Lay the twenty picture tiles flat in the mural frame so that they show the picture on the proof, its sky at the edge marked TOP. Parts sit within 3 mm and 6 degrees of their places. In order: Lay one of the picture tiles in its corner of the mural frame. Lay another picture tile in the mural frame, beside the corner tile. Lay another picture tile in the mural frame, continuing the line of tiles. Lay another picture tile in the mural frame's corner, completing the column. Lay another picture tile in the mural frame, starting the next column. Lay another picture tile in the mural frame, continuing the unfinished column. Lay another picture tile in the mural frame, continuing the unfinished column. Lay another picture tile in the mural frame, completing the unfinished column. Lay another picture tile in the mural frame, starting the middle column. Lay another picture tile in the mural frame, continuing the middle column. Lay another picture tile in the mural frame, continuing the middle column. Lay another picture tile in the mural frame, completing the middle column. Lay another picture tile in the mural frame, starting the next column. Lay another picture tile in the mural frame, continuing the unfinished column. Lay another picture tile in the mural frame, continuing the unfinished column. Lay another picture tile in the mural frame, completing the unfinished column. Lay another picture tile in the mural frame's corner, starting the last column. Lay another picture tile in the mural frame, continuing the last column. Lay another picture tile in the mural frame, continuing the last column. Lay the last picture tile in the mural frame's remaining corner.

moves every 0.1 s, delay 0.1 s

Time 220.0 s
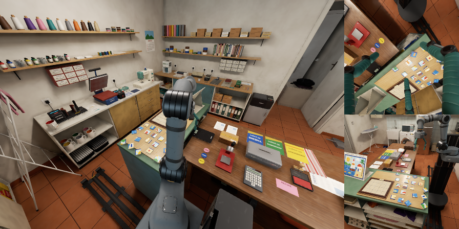C536 R518628387499600500447500415128e505549329 E442535

hold
B501500498
B503500494
B507500487
B511500480
B515500473
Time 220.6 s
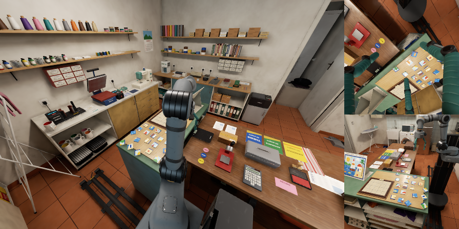C536 R517628387499600500447500415128e504549330 E442535

B518501467
B522502461
B526502455
B530503450
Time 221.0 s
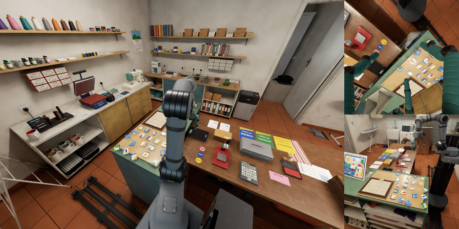C536 R517628387499600500447500415128e504549330 E442535

B534505445
B538507440
B542510434
B545513430
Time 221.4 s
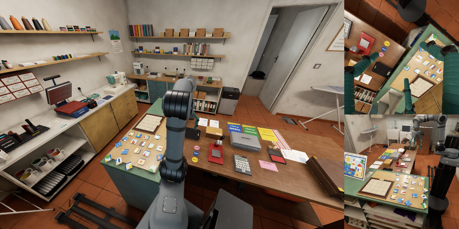C536 R517628387499600500447499415128e504549330 E442535

B548516427
B550520424
B551525422
B552529419
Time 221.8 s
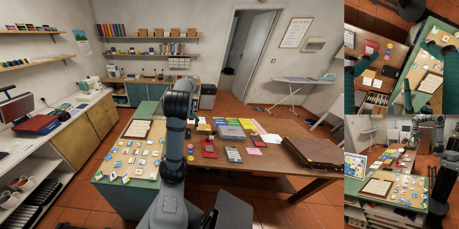C536 R517628387499600500447499415128e503549329 E442535

B553533417
B552537416
B550540415
B547544414
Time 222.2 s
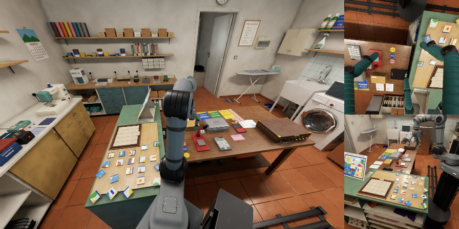C536 R518628387499600500447499415128e503549328 E442535

B543547414
B540548416
B536549417
B531550419
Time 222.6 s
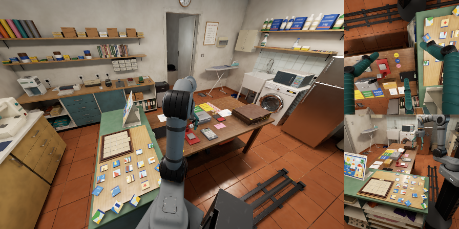C536 R518628387499600500447499415128e504549328 E442535

B527550421
B523548424
B518545429
B514543432
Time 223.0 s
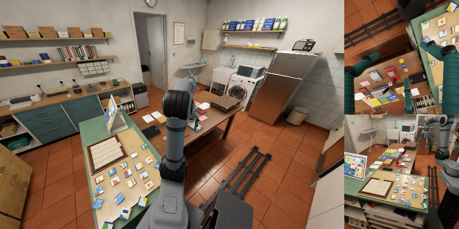C536 R518628387499600500447500415128e505549328 E442535

B511540435
B508536440
B506533445
B504529451
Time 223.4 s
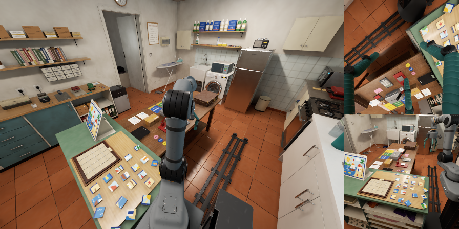C536 R518628387499600500447500415128e505549328 E442535

B502525457
B501521462
B500517468
B500513475
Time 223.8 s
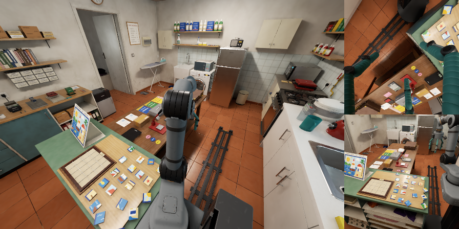C536 R518628387499600500447500415128e505549328 E442535

B500510482
B500507488
B500503494
hold
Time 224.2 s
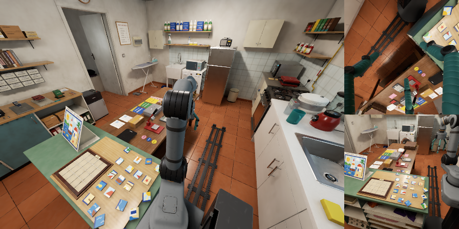C536 R518628387499600500447500415128e505549329 E442535

hold
hold
hold
hold
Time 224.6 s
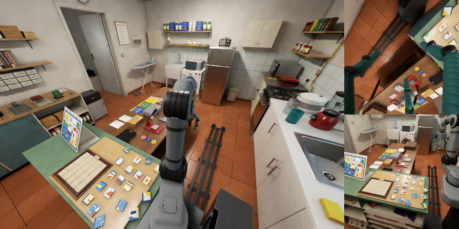C536 R518628387499600500447500415128e505549329 E442535

hold
hold
E505502
E525509
E557521
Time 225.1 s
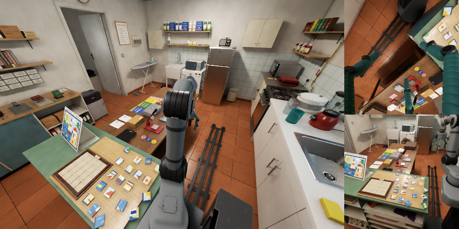C536 R519628386499600500446500416128e506549329 E443535

E591533
E617542
E628546
E622544
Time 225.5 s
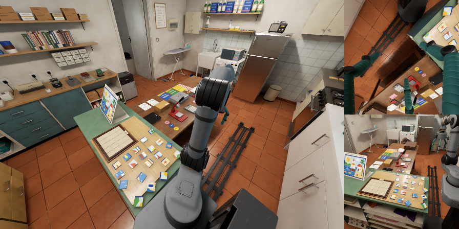C544 R578625369499600500418500442128e544545320 E465543

E599536
E564523
hold
hold
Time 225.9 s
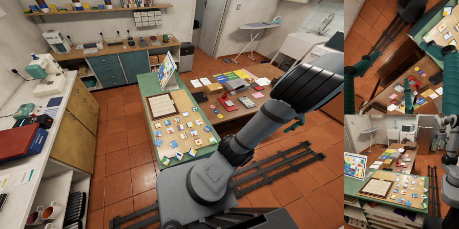C552 R628621328500600500402500480128e577542297 E488552

hold
hold
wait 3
R500503500e500503500
R500510500e500510500
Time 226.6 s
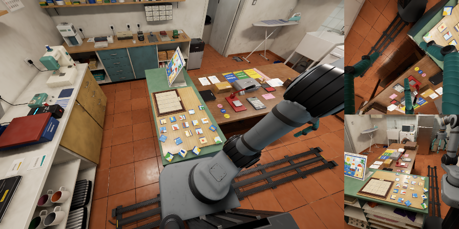C553 R630621325500600500402500482128e579542295 E490552

R500517500e500517500
R500523500e500521500
R500528500e500522501
R500525500e500521500
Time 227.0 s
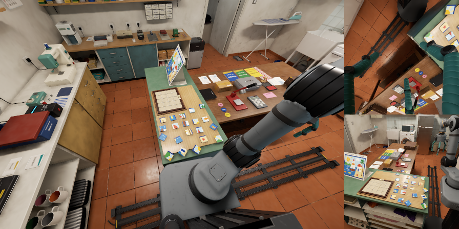C553 R630622325499600500402500482128e579543296 E490552

R500520500e500520500
R500519500e500520500
R500520500e500520500
R500520500e500520500
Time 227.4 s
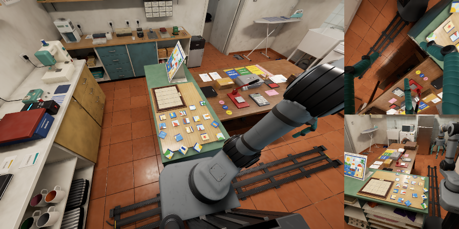C553 R630623325499600500402500482128e579543296 E490552

R500519500e500520500
R500517500e500520500
R500512500e500519499
Re500511499
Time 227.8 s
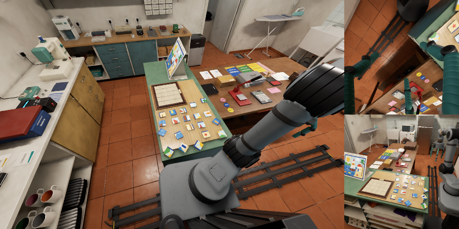C553 R630622325500600500402500482128e579543295 E490552

hold
hold
hold
R500501500
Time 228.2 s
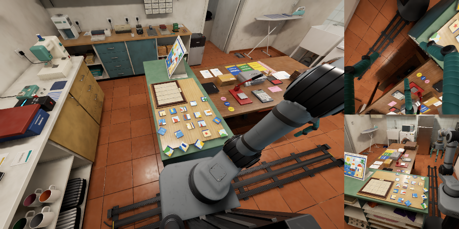C553 R630621325500600500402500482128e579542295 E490552

R499501501500500500460
R495502504499500499460
R488504509498499498460
R476507518496498496460
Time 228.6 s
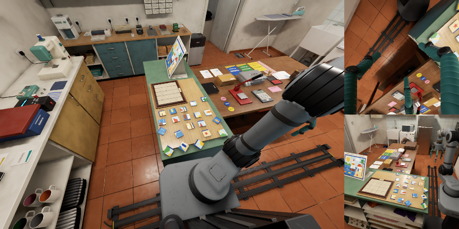C553 R628622327501600499402501482113e577542296 E490552

R467511525495498494460
R460516530493497493466
R457520533493497493500
R457524534493497493500
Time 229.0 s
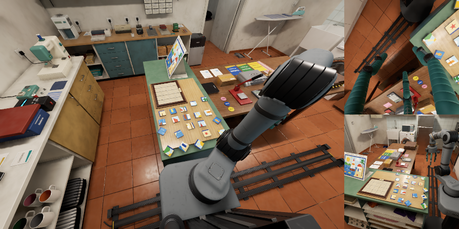C553 R611629339511599490403508477077e565541303 E490552

R457528533493497494500
R457532533493497494500
R458534532493497494500
R461534530494498494500
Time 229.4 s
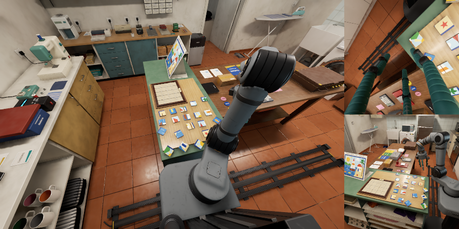C553 R593642353521595479405515472070e557543320 E490552

R467530525495498495500
R477522517497498497500
R487513510
R495506504500500500500
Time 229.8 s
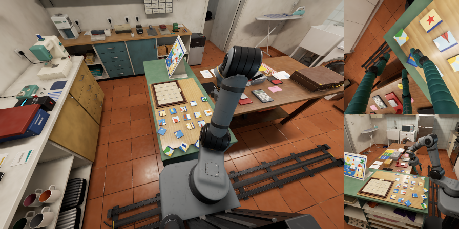C553 R582653360527593474407519469070e552547334 E490552

hold
hold
hold
R500501501
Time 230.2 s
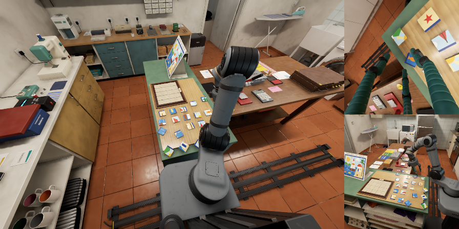C553 R581653361527593474407519469070e552548334 E490552

R500503504499500499500
R500512508498499497500
R500519511497499496500
R500519509
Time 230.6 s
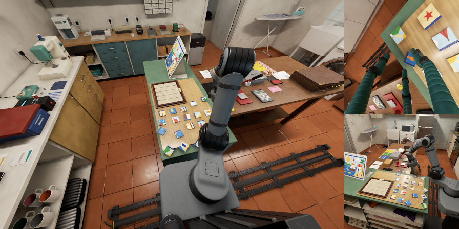C553 R581658364531591471408521468070e551551341 E490552

R500515505499500498500
R501508502
hold
hold
